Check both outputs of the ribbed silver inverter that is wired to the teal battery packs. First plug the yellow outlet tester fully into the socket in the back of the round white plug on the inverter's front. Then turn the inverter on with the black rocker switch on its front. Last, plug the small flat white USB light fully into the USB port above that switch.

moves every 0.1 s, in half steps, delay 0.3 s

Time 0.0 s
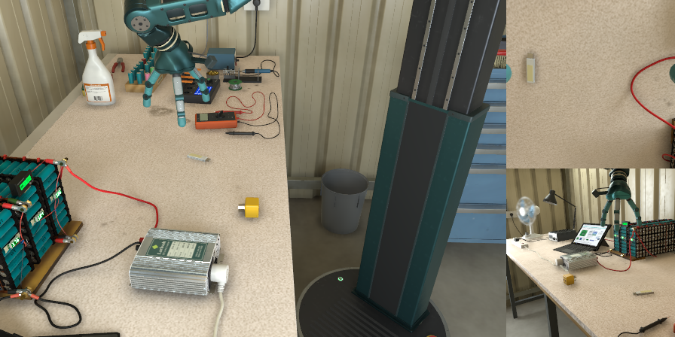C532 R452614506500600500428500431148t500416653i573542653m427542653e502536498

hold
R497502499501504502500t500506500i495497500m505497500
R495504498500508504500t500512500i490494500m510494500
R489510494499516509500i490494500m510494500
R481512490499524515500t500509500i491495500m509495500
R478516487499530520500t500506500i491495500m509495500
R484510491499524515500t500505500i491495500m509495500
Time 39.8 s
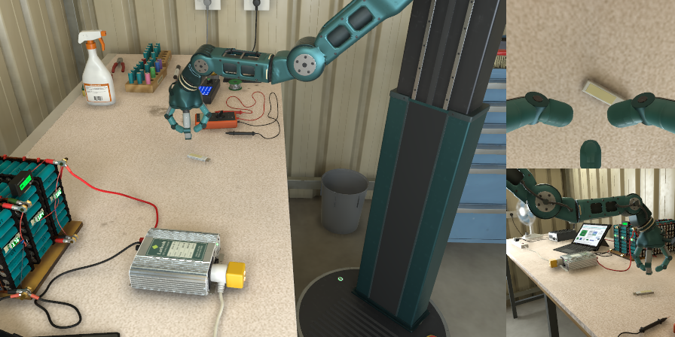C532 R451653544500600500591500459033t500475637i521512636m479512636e530589520

R500508500e502510499
R500520500e502524499
R500528500e502532499
R500522500e502524499
hold
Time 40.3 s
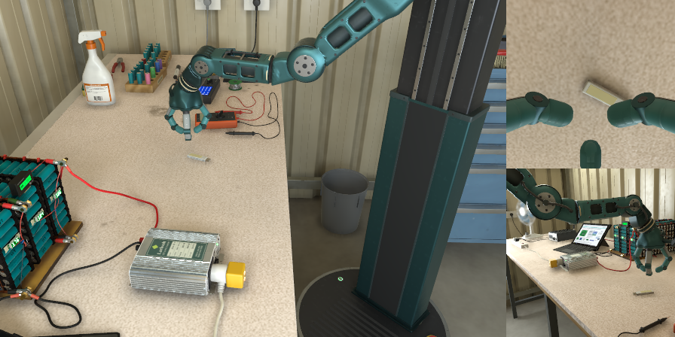C532 R451655544500600500591500458033t500475637i521512636m479512636e530591519

hold
hold
hold
hold
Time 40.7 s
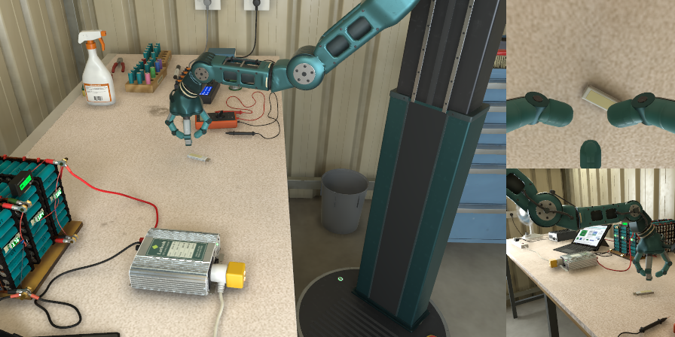C532 R451658544500600500591500458033t500475637i521512636m479512636e530594520

R500512500
R500526500
R500540500
R500548500499498503500
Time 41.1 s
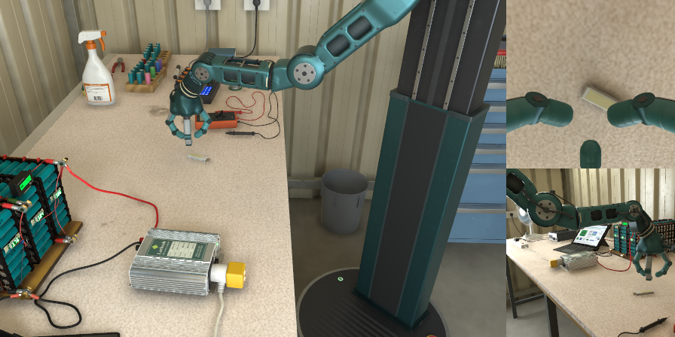C532 R451660544500600500591500458033t500475637i521512636m479512636e530594520

R500544500
R500530500
R500520500
R502516499
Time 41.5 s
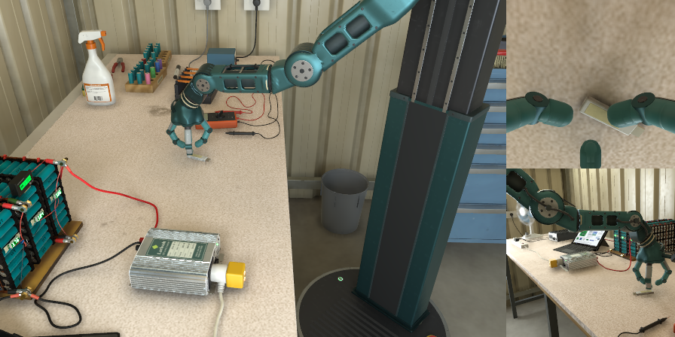C532 R451668544500600500591500459033t500475637i521512636m479512636e528592520

R500510500
R498506501
hold
R500502500
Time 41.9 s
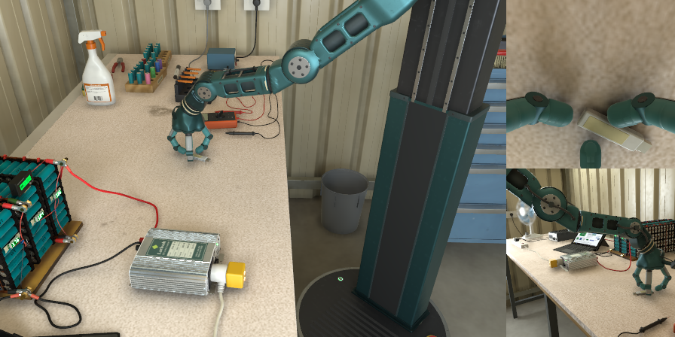C532 R451672544499600500591500459033t500475637i521512636m479512636e527590521

hold
hold
Rt500503500i498499500m502499500
Rt500505500i496498500m504498500
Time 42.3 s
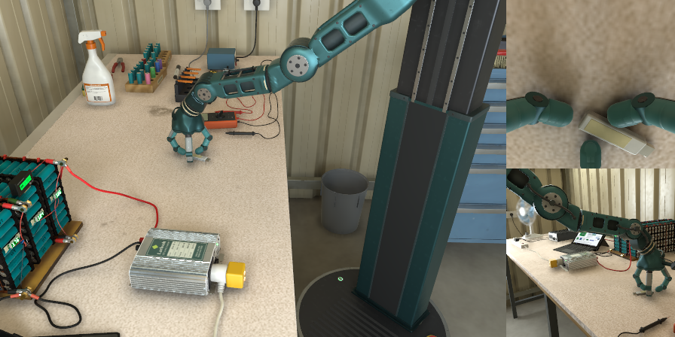C532 R451672544499600500591501459033t500475637i521512636m479512636e526589521

Rt500505500
Rt500504500i496498500m504497500
Rt500503500i496498500m504497500
Rt500503500i496498500m504497500
Rt500504500i496498500m504497500
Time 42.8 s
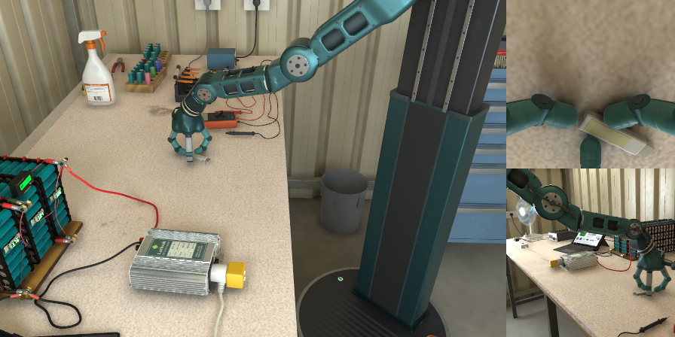C532 R451672544499600500591501459024t500480637i518510636m482510636e526590521

Rt500504500i500500499m500500499
Rt500504500i500500499m500500499
Rt500504500
Rt500500499i496498498m504498498
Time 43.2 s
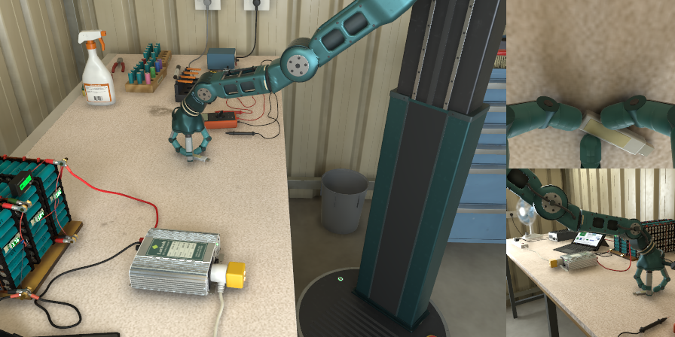C532 R451672544499600500591501459019t500485637i516509637m484509637e526590521

Rt500502497i492496496m508495496
Rt500505496i488494493m512493493
Rt500506496i488493492m512493492
R502500499
R502496499500502500500t500504497
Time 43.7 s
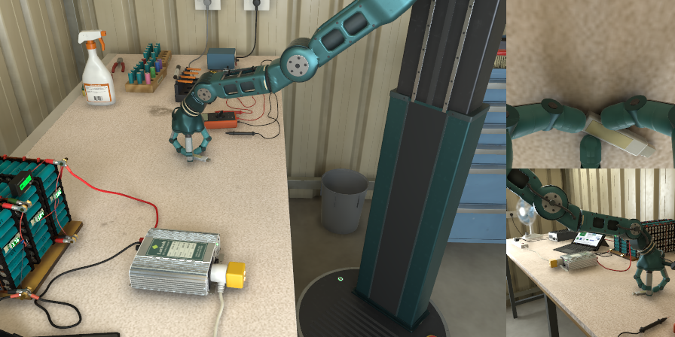C532 R451672544499600500591501459017t500487635i516509637m484509637e526590521

R501492497500504500500
R503486492500512500500
R509486486500522500500
R515488479500534500500
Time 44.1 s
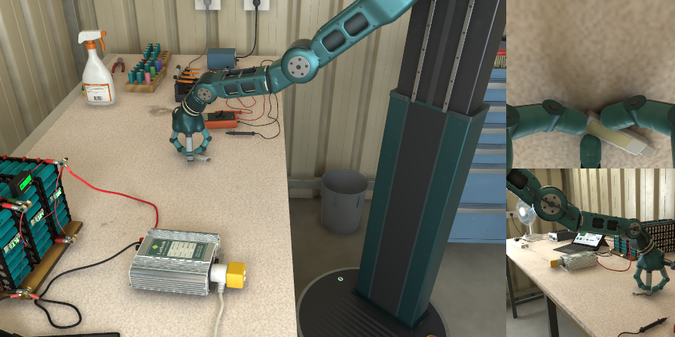C532 R451671544499600500591500458017t500487635i516509637m484509637e527591520

R518490474500544500500
R521492471500550500500
R523496465497552499500
R524496463497552499500
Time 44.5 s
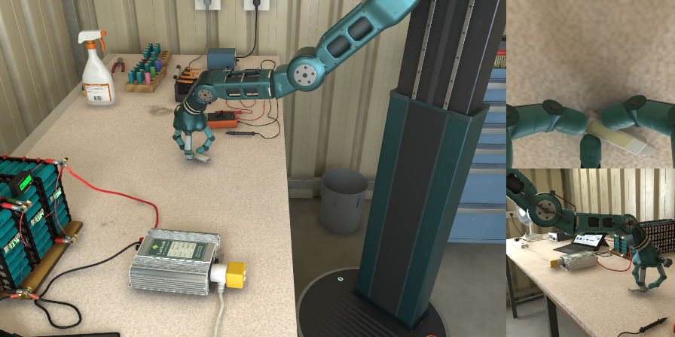C532 R454668539499600500576501435017t500488634i516509637m484509637e531595516

R525498465499552498500
R525498465500552500500
R524498463498552501500
R524498463497552499500
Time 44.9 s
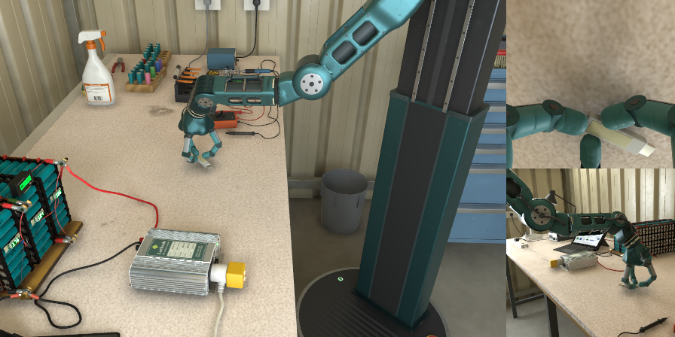C532 R460668532499600499546500411017t500488634i516509637m484509637e533597511

R524498463497552497500
R524498463499552498500
R525498465499552498500
R525498465497552499500
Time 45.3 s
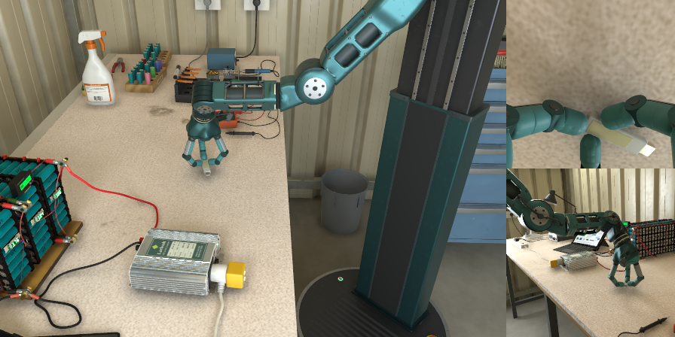C532 R465667524498600498509498400017t500488634i516509637m484509637e533598506

R524498467497552499500
R522498468497552499500
R521500471497550497500t500503499i487493491m513493491
R519502476497544497500
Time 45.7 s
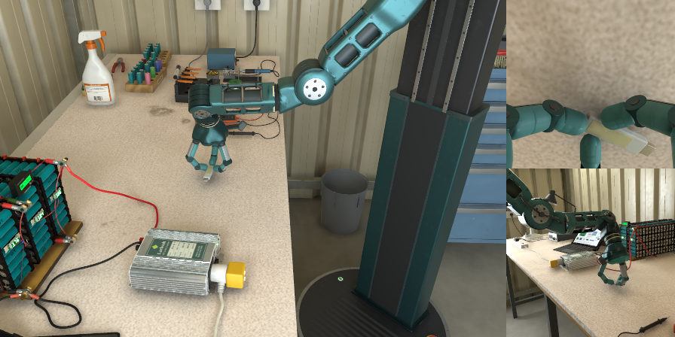C532 R470667518498600498475498403017t500488634i516509637m484509637e532597503

R514506480497536499500
R508510486499526498500t500503498i487494491m513493491
R506514493499514498500i487494491m513494491
R503516497500506500500i487494491m513494491
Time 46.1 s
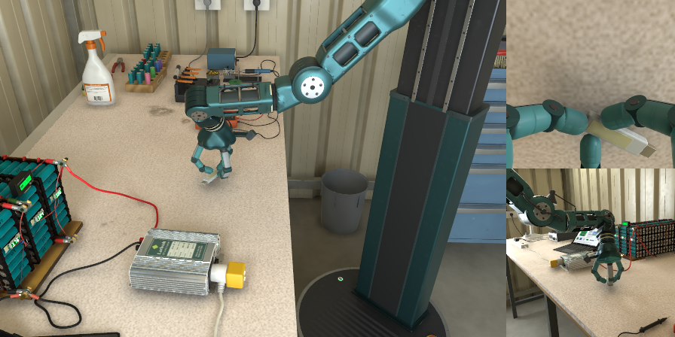C532 R474667512498600497445496416017t500488635i516509637m484509637e530595502

R502516499i487494491m513494491
R498510501498500501500i487494491m513494491
R500506500i487494491
R500504500i487494491m513494490
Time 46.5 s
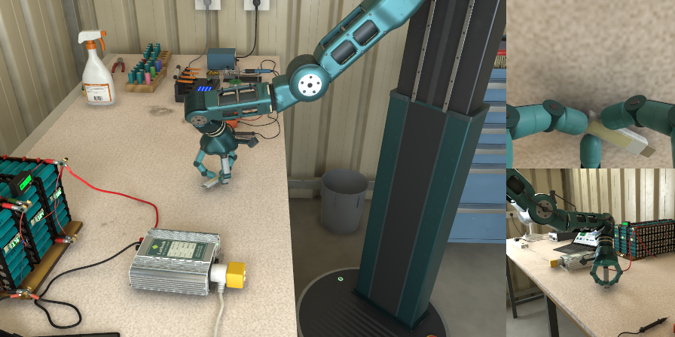C532 R474671511498600498440497420017t500488635i516509637m484509637e528594502

Ri487494491m513494490
Ri487494491m513494490
Ri487494491m513494491
Rt500502499i490495494m510495494
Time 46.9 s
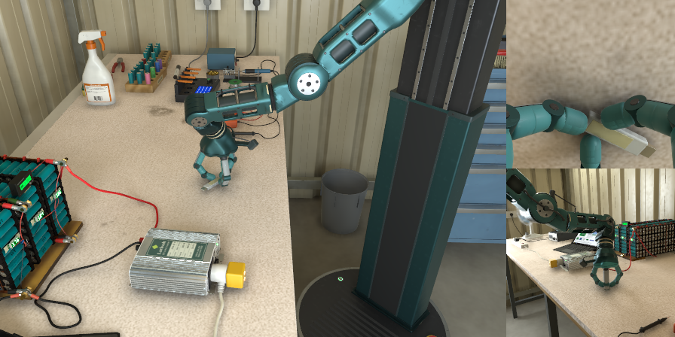C532 R474672511498600497440496420017t500488635i516509637m484509637e528593502

Rt500501500i496498498m504498498
Rt500499500i501500500m499500500
Rt500498500i501501500m499501500
Rt500497500i502501500m498501500
Rt500494501i504502500m496502500
Rt500490501i506504499m494504499
Rt500491501i504502499m495503499
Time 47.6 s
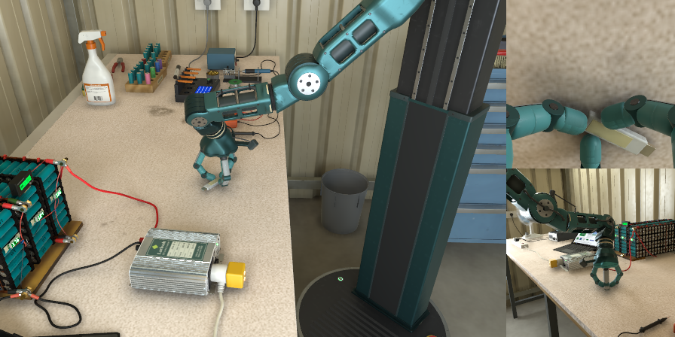C532 R474672511498600497440496420019t500486635i517510637m483510637e528593502

hold
hold
Rt500499500
R500494500
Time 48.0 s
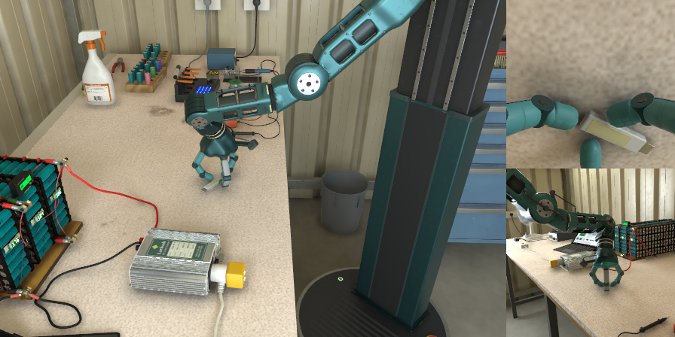C532 R474672511498600497440496420033t500477636i522513636m478513636e528593502

R500490500500504500500
R500486500502512499500m501500500
R500482500501524497500
R500484500499538498500
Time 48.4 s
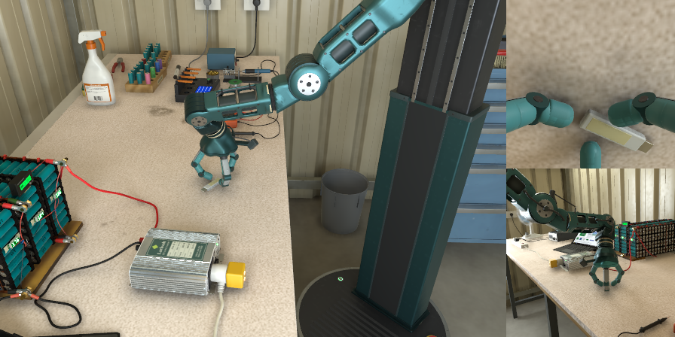C532 R474670511498600497438496422034t500475636i522513636m478513636e528593502

R498490501499552498500
R500494500499562498500
R500494500499566498500
R498496501498568501500
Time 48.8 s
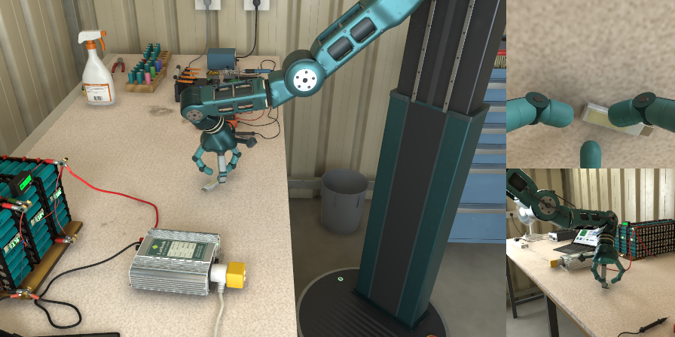C532 R474668511498600498420497440034t500475636i522513636m478513636e524589503

R496498501499570503500
R499498503498570501500
R498498501498568501500
R502498499499568498500
